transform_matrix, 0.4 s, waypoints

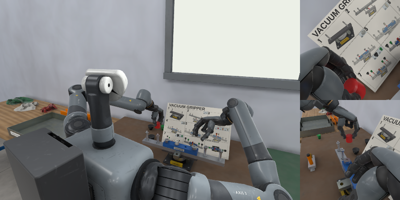R 496 -147 232, -53 31 -79, 51 86 0, 35, tips 17 21 124, 26 73 125, 6 73 125, -13 40 67. L 557 141 193, 1 0 -100, -100 7 -1, 25, tips 17 -25 123, 25 -67 125, 6 -67 124, -14 -42 56. Base. Camera -212 -370 648, 76 56 -31, 59 -81 -1
right matrix: -0.684 0.505 -0.526 0.496 0.399 0.863 0.309 -0.147 0.610 0.002 -0.792 0.232; gripper: 0.035; thumb: 0.017 0.021 0.124; index: 0.026 0.073 0.125; middle: 0.006 0.073 0.125; ring: -0.013 0.040 0.067
left matrix: -0.065 -0.998 0.015 0.557 -0.998 0.065 -0.003 0.141 0.002 -0.015 -1.000 0.193; gripper: 0.025; thumb: 0.017 -0.025 0.123; index: 0.025 -0.067 0.125; middle: 0.006 -0.067 0.124; ring: -0.014 -0.042 0.056
base: 0.000 0.000 0.000

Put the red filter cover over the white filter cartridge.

right matrix: -0.684 0.505 -0.526 0.495 0.399 0.863 0.310 -0.147 0.611 0.003 -0.792 0.232; ring: -0.013 0.041 0.066
left matrix: -0.237 -0.971 0.018 0.536 -0.972 0.237 -0.013 0.003 0.009 -0.021 -1.000 0.195; gripper: 0.010; thumb: 0.021 -0.058 0.110; index: 0.023 -0.048 0.119; middle: 0.006 -0.050 0.117; ring: -0.013 -0.042 0.057
